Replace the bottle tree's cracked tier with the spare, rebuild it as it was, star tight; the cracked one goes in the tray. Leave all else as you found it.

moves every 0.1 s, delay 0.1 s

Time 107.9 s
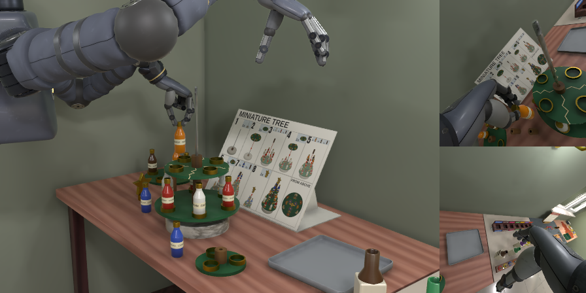C515 R532531522499600500599501490096t515488623i521606624m504606625r487607622l472604602e470513460 L469590649500600500406500465009t515466624i524444625m506441625r490459557l478459553e387575684

L488525544501469500500r500499499l500499499
L488526541501468500500
L488526540501468500500
L488526539500468501500
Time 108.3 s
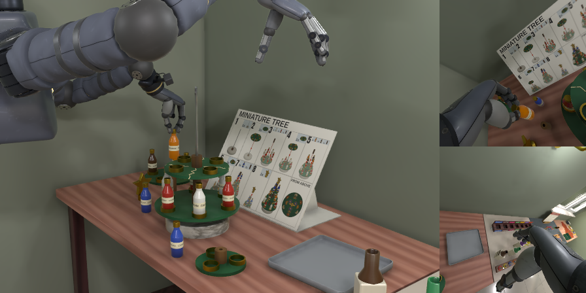C515 R532531522499600500599501490096t515488623i521606624m504606625r487607622l472604602e470513460 L464601669500600500432500427009t515466624i524444626m506441625r490458556l478458551e377576685

L488527538500468501500
L487528539501468500500e498508495
L486529541501468500500e498507495
L484530543500469500500e499507494
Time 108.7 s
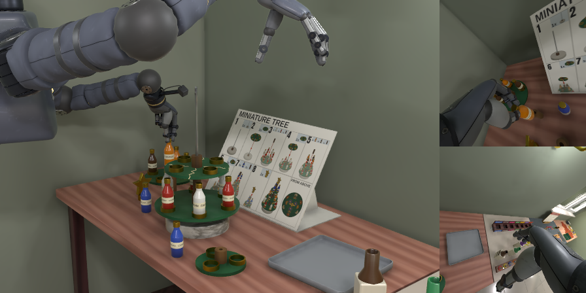C515 R532531522500600500599500490096t515488623i521606624m504606625r487607622l472604602e470513460 L459613686500600499474500404009t515466624i524444626m506441625r490458556l478458551e375580683

L483530544500471500500e500507495
L483528545501475500500e501505497
L487522536501482500500
L492515524501489500500
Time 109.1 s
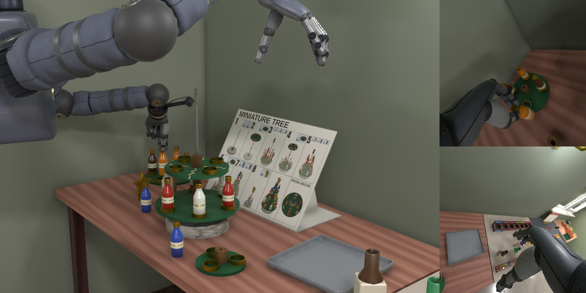C515 R532531522500600500599500490096t515488623i521606624m504606625r487607622l472604602e470513460 L451626705500600499516499401009t515466624i524444626m506441625r490458556l478458551e375583681

L496508512500495500500
hold
L500499500
hold
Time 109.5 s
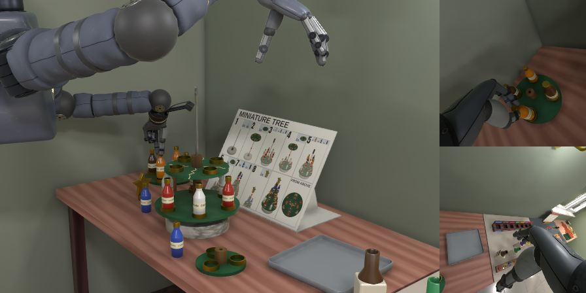C515 R532531522500600500599500490096t515488623i521606624m504606625r487607622l472604602e470513460 L449630712500600499527499404009t515466624i524444626m506441625r490458556l478458551e375584680

hold
hold
hold
L501499499
hold
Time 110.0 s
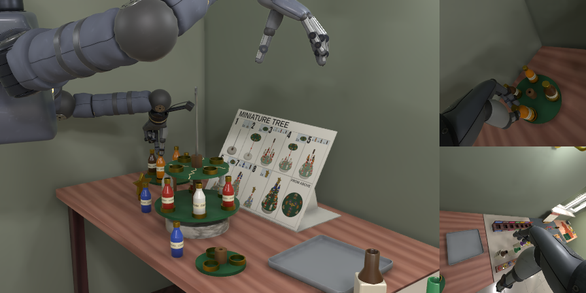C515 R532531522499600500599501490096t515488623i521606624m504606625r487607622l472604602e470513460 L449630712500600500526500404009t515466624i524444626m506441625r490458556l478458551e375584680

hold
L499501501
L498502502
L498504502t502488497m499507497r499499500
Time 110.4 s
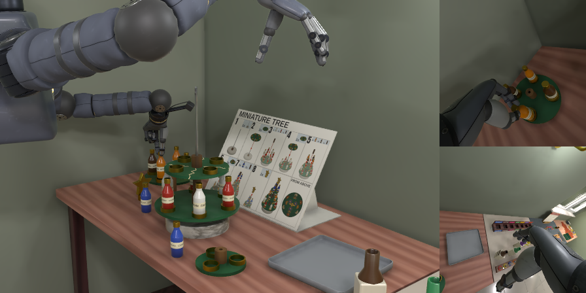C515 R532531522499600500599501490096t515488623i521606624m504606625r487607622l472604602e470513460 L449630712500600500526500404009t515466624i524444626m506441625r490458556l478458551e375584680

L499506500
L500507499
L500507500
L500505500
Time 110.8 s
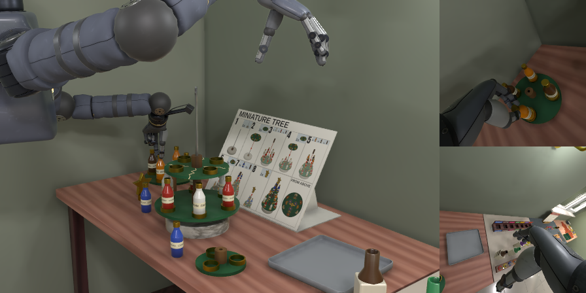C515 R532531522500600500599500490096t515488623i521606624m504606625r487607622l472604602e470513460 L449632712500600500526499404009t516466625i524444626m505441625r489457556l478458551e375584680

L500503500
hold
hold
hold
hold
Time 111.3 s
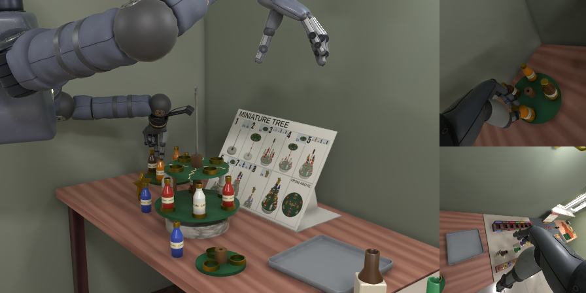C515 R532531522500600500599500490096t515488623i521606624m504606625r487607622l472604602e470513460 L449634712500600500526500404009t516466625i524444626m505442625r489457556l478458551e375585679

Rr500499500
Ri501500500m501500500r500480501l501492504
Ri502500500m502500500r501448487l503463506 Lt500488496
Ri502500500r502439457l507440486
Rr502461448l506449460
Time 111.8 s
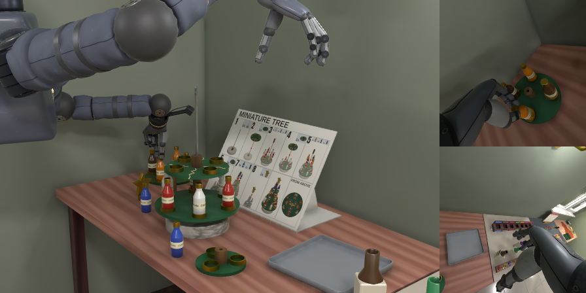C515 R532531522499600500599501490096t515488623i523605624m505606625r488565615l473577609e470513460 L449634712500600500526500404009t515466624i524444626m505442625r489457556l478458551e375585679

Rr502488463l507477456
Rr501499489l501496475
Rr500500498
R499500502t500504501i500493501m500496500r500500497l500500495 Lt500491497i499505498m500504498
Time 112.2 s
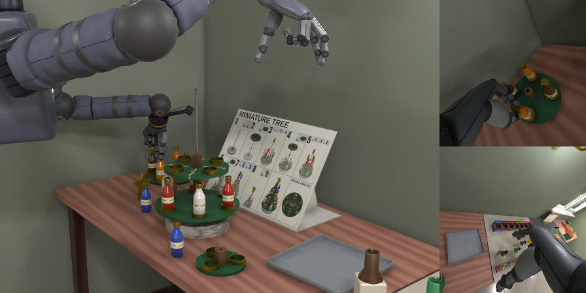C515 R532531522500600500599500490096t515488623i523606624m506606625r490540570l479538563e470513460 L449634712500600500526500404009t515466624i524444626m505442625r489457556l478458551e375585679

R497504507501499500500t500512501i500485501m500488500 Lt500497499i500502499m500501499
R493509515501496500500i500486500m500488500 L499500500t500501500i500499500m500499500
R487519526502493500500t500513500i501489500m500488500 Lt500502500i500498500m500498500
R483528535504490499500t500512500i501488500m500488500 L500498500t500503500i500496500m500497500
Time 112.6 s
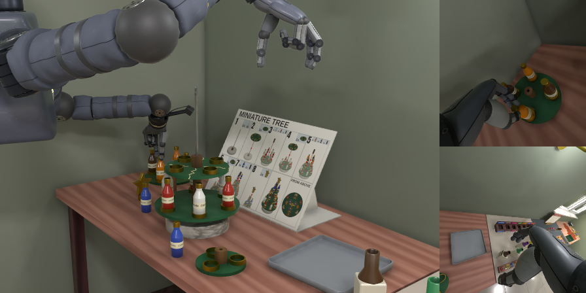C515 R530533527500600501600501493078t515499624i523590625m506594625r490540566l479539560e471514460 L449634712500600500526500404011t515468624i524443626m505440625r489457556l478458551e375585679

R480534541505487500500t500513500i500489500m500488500 L500492500t500504500i500496500m500496500
R478535544506485500500t500511500i500495500m501489500e505509504 L500485500t500507500i500489500m500493500r500501502l501502502
R477536546506483501500t500504500i500497500m501495500 L500482500t500504500i500491500m501494500r500502506l500501503
R477535546507481501500t500503500m500496500 L500483500r500501504l501502505
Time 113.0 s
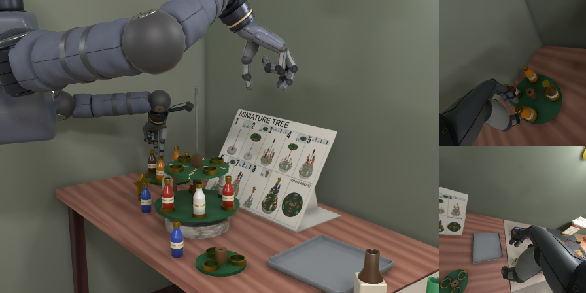C515 R521548545499600508599500513050t515514624i524579625m506580625r490540566l479539559e473518462 L449630712500600500526500404025t515474624i524435626m505434625r490458558l478459552e375584680

R477535547507480502500t500502500i500497500 L500490501i500499500
R477534547508479503500t500509499i499494499m500495499r500501498l500501498 Lr500500502l500500502
R476534547508478503500t500502500i500499500m500499500r500501500l500501500 L500500500l500500502
R477534547507478503500t500499500i500502500m500501500l500500501 Lr500500502
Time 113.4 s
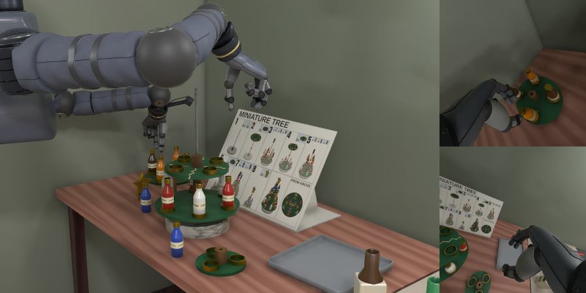C515 R511563565492598517591500542040t515520624i523574625m506576625r490540565l479539558e477524467 L449626712500600500526500404028t515475624i524432625m506432625r490459562l478460556e375583681

R477533547507479504500r500500501e514517525 Lr500500502l501500502
R477533548506479505500t500498500e514517527 Lr500500502
R478534548506480505500e514517533 Lr500500502
R479534549505481505500e513523536 Ll500500501
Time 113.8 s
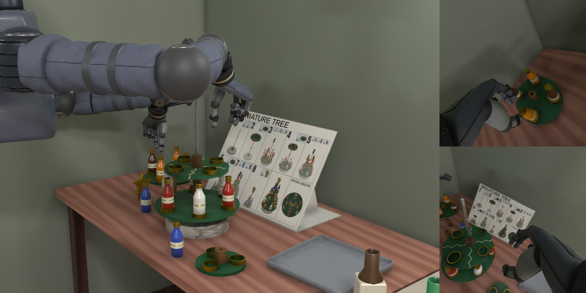C515 R500577586479596521573501569045t515517624i524577625m506577625r490540566l479539560e483532477 L449626712500600500526500404028t515475624i524432625m506432625r490459564l479460559e375582681

R479534549505482504500e511525539 Lr500501501
R479534548504484504500e509523543
R479534544503486504500
R480531539503489503500
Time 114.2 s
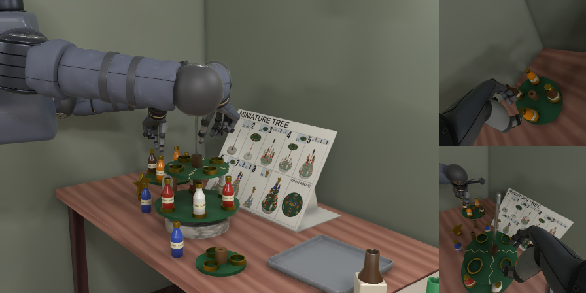C515 R491592607467592520553500585046t515517624i524577625m506577625r490540566l479539560e488541494 L449626712500600500526500404028t515475624i524432625m506432625r490460566l478460559e375583681

R483524528502493502500
R487514516501496501500
R493506506
R498502501
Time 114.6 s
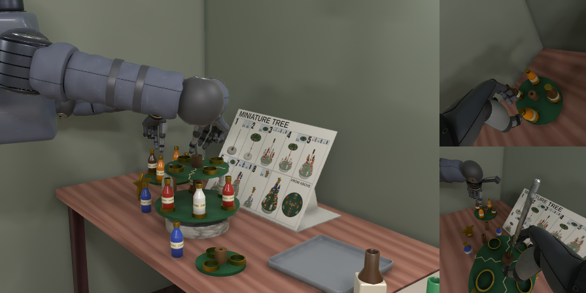C515 R484601617463591518544500590046t515517624i524577625m506577625r490540566l479539560e488549506 L449626712500600500526500404028t515475624i524432625m506432625r490460566l478460559e375583681

hold
hold
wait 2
R500505500t500505500i500495500m500495500
R501510500500500501500
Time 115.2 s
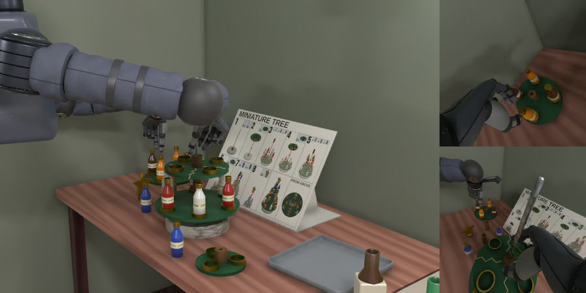C515 R484601618463591519544500590045t515517624i524577625m506577625r490540566l479539560e488549507 L449626712500600500526500404028t515475624i524432625m506432625r490460566l478460559e375583681

R501513500t500505500i500495500m500495500
R500513500t500504500i500496500m500495500
R499510500t500503500i500496500m500495500
R500506500t500503500i500496500m500495500
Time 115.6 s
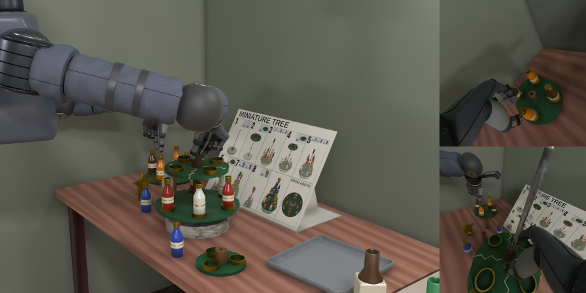C515 R484606618462591518544500590032t515523624i524570625m506570625r490540566l479539560e488552507 L449626712500600500526500404028t515475624i524432625m506432625r490460566l478460559e375583681

Rt500504500i500496500m500495500
Rt500504500i500496500m500495500
Rt500504500i500496500m500498500
Rt500503499i500499499m500498499
Rt501511498i499496499m500495498r500500498l500500498
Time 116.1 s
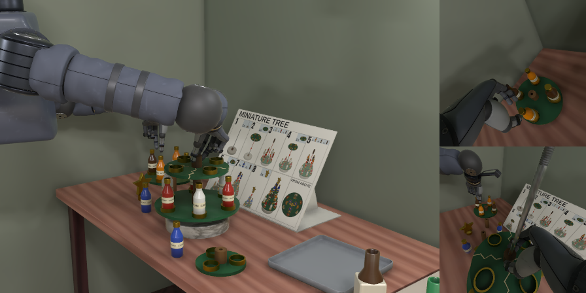C515 R484607618462591518544500590025t515526624i524566625m506565626r490540566l479539560e487553507 L449626712500600500526500404028t515475624i524432625m506432625r490460566l478460559e375583681

Rt501519494i499492497m500491496r500500497l501500497
R500498499t502521494i499490498m499490496
R500489499m499488496r500500497l501501497
R500477500r500500497
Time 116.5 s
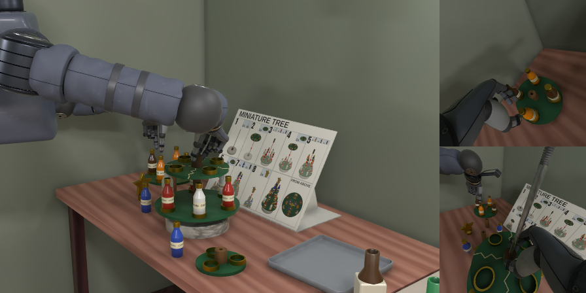C515 R484607618462591518544500590022t516528624i524565625m506565625r490540564l479539557e487553507 L449626712500600500526500404028t515475624i524432625m506432625r490460566l478460559e375583681

R500458500t501519494i498490497l500500498
R500442499m500488495r500500497l500500498
R500432499
R500430499r499500497l500501498e504462501
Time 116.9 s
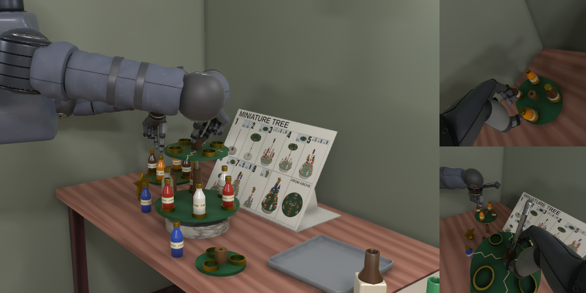C515 R484595618462591519544500590021t516528624i524564625m506565626r491540561l479540555e489545506 L449626712500600500526500404028t515475624i524432625m506432625r490460566l478460559e375583681

R500430499 Le501498501
R500431499
R500435499r500501499l500501499
R502443497
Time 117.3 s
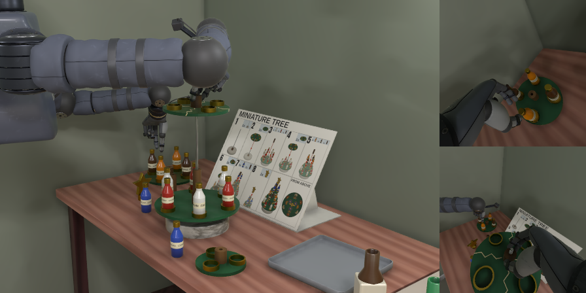C515 R484565618462591519544500590021t516528624i524564625m506564625r490540558l479541552e490529507 L449626712500600500526499404028t515475624i524432625m506432625r490460566l478460559e375582681

R516457491500503500500
R532474483500507500500r500501499l500501499
R545493475500510500500
R550508470500513500500
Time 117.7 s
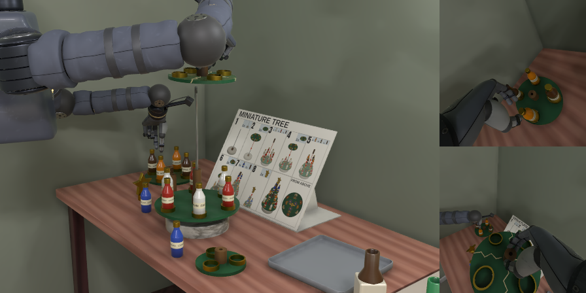C515 R491543614463591520549500587021t516528624i524564625m506564625r490541557l478542551e489521505 L449626712500600499526499404028t515475624i524432625m506432625r490460566l478460559e375582681

R549523468500515500500r500502499
R543532469500516500500
R537539470500518500500
R533544471500519500500
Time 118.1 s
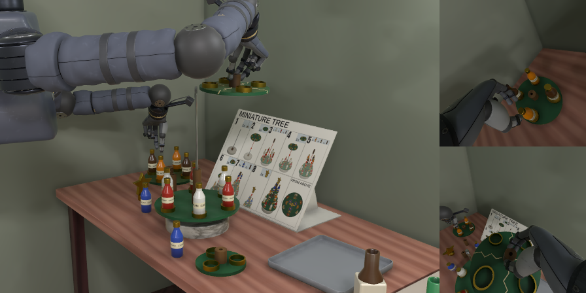C515 R511551601468591528566500575021t516528624i524564625m506564625r490543556l478542551e488526494 L449626712500600500526500404028t515475624i524432625m506432625r490460566l478460559e375582681

R530547472500520500500
R529548472500520500500e493514478
R528549473500520499500
R527549473500521499500
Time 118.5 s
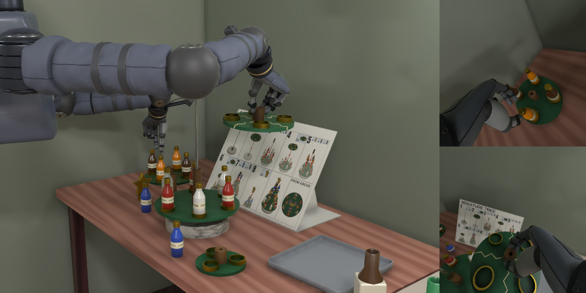C515 R525571589477590536585500553021t516528624i524564625m506564625r490543556l478542551e486533484 L449626712500600500526500404028t515475624i524432625m506432625r490460566l478460559e375582681

R526549474500521500500
R527549474500521500500
R527549474500521500500
R527550474500520500500
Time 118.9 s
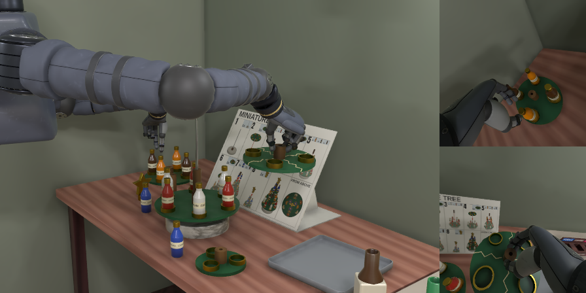C515 R536590580488590541596500529021t516528624i524564625m506564625r490543556l478542551e483541480 L449626712500600500526500404028t515475624i524432625m506432625r490460566l478460559e375582681

R527549475500519500500
R527549475500518499500
R528548474500517499500 L500500500
R528548474500516500500
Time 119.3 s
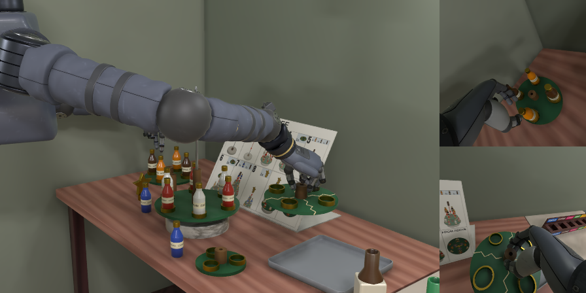C515 R548612568500590543600501500021t516528624i524564625m506564625r490543556l478542551e482552481 L449626712500600500526500404028t515475624i524432625m506432625r490460566l478460559e375582681

R527545475499514500500
R524540478499511500500
R518529483500508499500
R511519488500505499500
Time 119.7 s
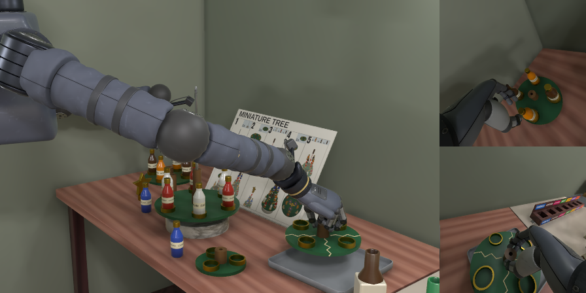C515 R562634556509591541597501477021t516528624i524564625m506564625r490543556l478542551e481561487 L449626712500600500526500404028t515475624i524432625m506432625r490460566l478460559e375582681

R506508494
hold
hold
hold
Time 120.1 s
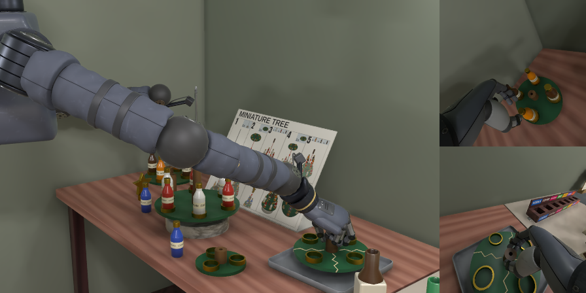C515 R565640553512591541596500473021t516528624i524564625m506564625r490543556l478542551e481564490 L449626712500600500526500404028t515475624i524432625m506432625r490460566l478460559e375582681

Rt500520493
hold
hold
R500498501
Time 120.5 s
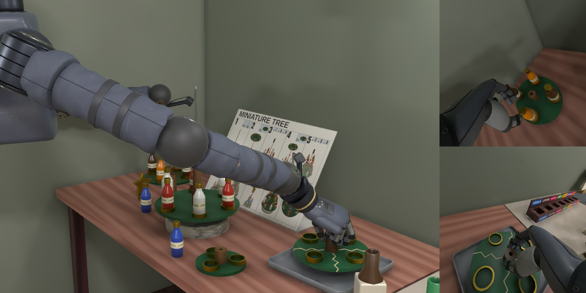C515 R565640553512591541596500472021t515528624i524564625m506564625r490543556l478542551e481564490 L449626712500600500526500404028t515475624i524432625m506432625r490460566l478460559e375582681

hold
hold
hold
R499501500
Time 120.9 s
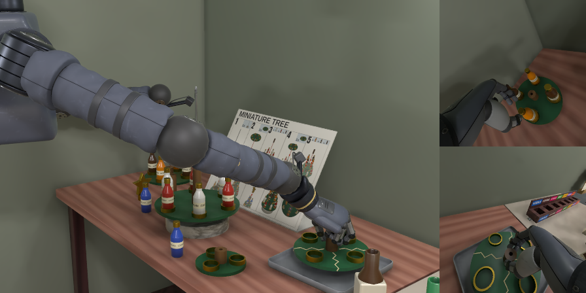C515 R565639553512591541596500472021t515528624i524564625m506564625r490543556l478542551e481564490 L449626712500600500526500404028t515475624i524432625m506432625r490460566l478460559e375582681

R498504500
R498510500
R500514500
R500516500
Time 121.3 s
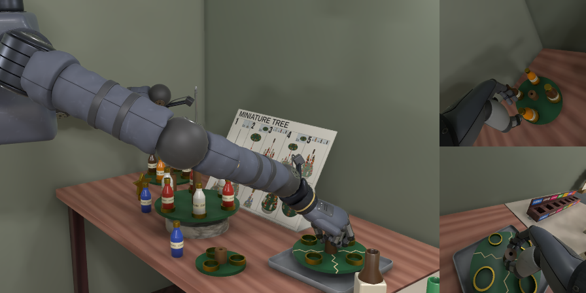C515 R565642553512591541596500473021t515528624i524564625m506564625r490543556l478542551e481565491 L449626712500600500526500404028t515475624i524432625m506432625r490460566l478460559e375582681

R500514499
R499509500
R500504500
hold
